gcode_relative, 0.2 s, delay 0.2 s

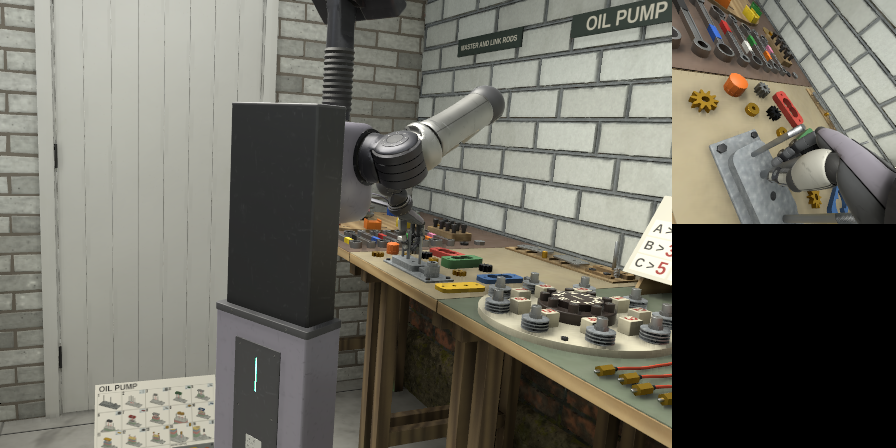R 375 -14 907, 2 1 -100, 98 -21 2, 2, tips 12 33 105, 17 48 106, 3 47 106, -10 42 102. Base. Camera -951 -794 1203, 78 61 -16, 62 -78 6

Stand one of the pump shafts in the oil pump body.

G91 G1 X0.0 Y0.0 Z0.0 A0.0 B0.0 C0.0 S4.1
M100 (thumb) -1.1 -8.3 2.0
M100 (index) 0.3 7.0 1.7
M100 (middle) -0.6 4.3 1.4
M100 (ring) 0.0 1.3 0.0
